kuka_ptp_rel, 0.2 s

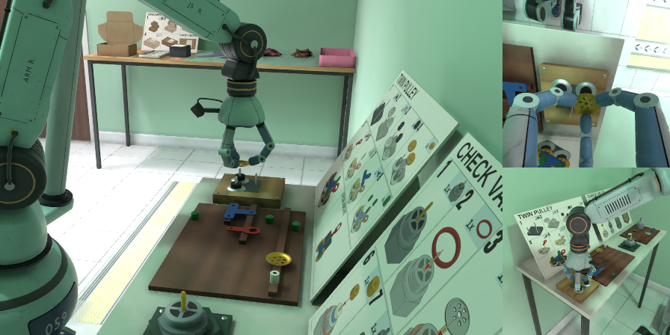R joints -40 2 108 -10 60 -30, 332 251 58, 0 1 -100, 28 96 1, 31, tips 0 -24 132, 20 11 133, -20 11 133. Torso joints 72. Base. Camera 598 -665 397, -24 91 -34, 96 27 3

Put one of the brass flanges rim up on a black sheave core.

PTP_REL {A1 0.14, A2 0.13, A3 0.54, A4 -0.04, A5 -0.69, A6 -0.02}
GRIP(15.7)
